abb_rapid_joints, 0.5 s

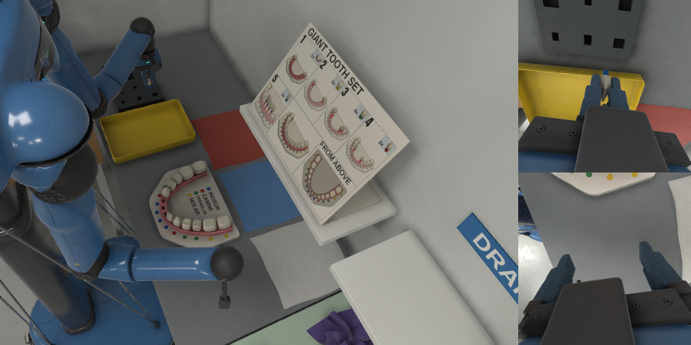R joints 27 -11 117 21 -114 -106, 340 -264 138, 2 36 -93, 100 -5 0, 94. L joints 46 7 98 -1 -105 42, 353 506 126, -1 1 -100, 100 -3 -1, 15. Torso joints 772. Base. Camera 163 -695 1252, 30 50 -81, 92 -38 10
T_ROB_R: MoveAbsJ [26.6,-10.5,117.0,21.0,-113.6,-106.2], vmax, fine, tool0;
T_ROB_R: g_MoveTo 94.0;
T_ROB_L: MoveAbsJ [46.5,7.3,98.1,-0.6,-105.3,41.7], vmax, fine, tool0;
T_ROB_L: g_MoveTo 14.6;
Set_torso [772.1];
Set_base [0.0,0.0,0.0];

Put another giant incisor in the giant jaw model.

T_ROB_L: MoveAbsJ [31.5,0.2,106.8,-0.3,-106.8,51.7], vmax, fine, tool0;
T_ROB_L: g_MoveTo 0.0;
Set_base [0.0,0.2,0.0];
